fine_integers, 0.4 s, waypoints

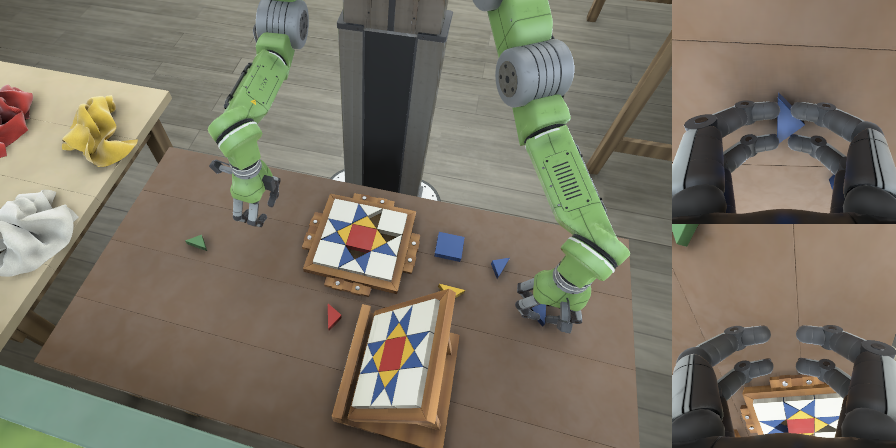R 442 -179 63, 0 0 -100, -100 9 0, 22, tips 19 -19 131, 18 19 130, -18 19 131, -18 -19 131. L 503 447 11, 0 0 -100, 1 -100 0, 9, tips 18 13 131, 18 -12 131, -18 -12 131, -18 12 131. Base. Camera 950 181 914, -51 -18 -84, -27 96 -4
44196,-17938,6300,21213,-23129,12,2235,1888,-1922,13109,1842,1913,13047,-1842,1943,13056,-1842,-1912,13075,50305,44691,1057,31407,160,-25,914,1848,1335,13144,1842,-1179,13096,-1842,-1234,13084,-1842,1226,13072,0,0,0

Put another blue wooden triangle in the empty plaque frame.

44218,-17928,6303,21212,-23127,16,2278,1887,-1917,13133,1842,1924,13039,-1842,1953,13048,-1842,-1975,13068,50250,44489,2362,31391,506,-59,0,1846,985,12788,1842,-327,12658,-1842,-395,12626,-1842,454,12652,-8,-8,-1
